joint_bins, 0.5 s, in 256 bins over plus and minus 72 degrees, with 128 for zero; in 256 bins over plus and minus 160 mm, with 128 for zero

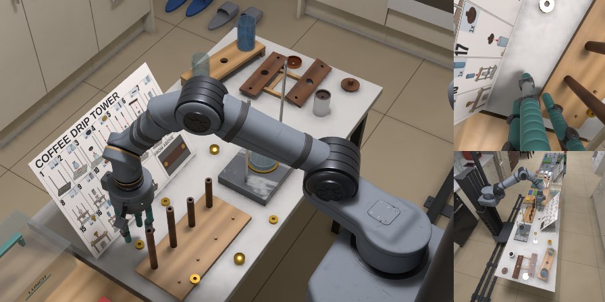R joints 9 -33 56 86 -12 44 35, 609 142 60, 0 0 -100, -39 -92 1, 44. Torso joints 770. Base. Camera -71 779 1369, 37 -56 -74, -83 -56 0

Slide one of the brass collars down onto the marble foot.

127 129 132 126 129 126 128 87 128 128 128 128
